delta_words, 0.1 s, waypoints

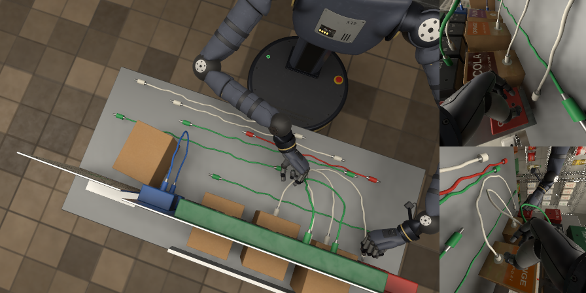R 215 1225 86, -26 68 -69, 94 0 -35, 14, tips 16 26 124, 15 67 125, 7 43 74, -10 40 66, -21 39 60. L 491 1273 -161, -15 67 -73, 98 0 -19, 14, tips 15 -26 124, 15 -67 125, 6 -44 74, -10 -40 66, -21 -39 59. Base. Camera 1345, -2 99 16, 100 2 0

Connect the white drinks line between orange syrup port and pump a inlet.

R right 0 open 1t501500500i501500500m500500500r500500499l499500500 L down 7 tipaway 0 close 1t500500500i500500500m500500500r500500500l500500500 B500500500
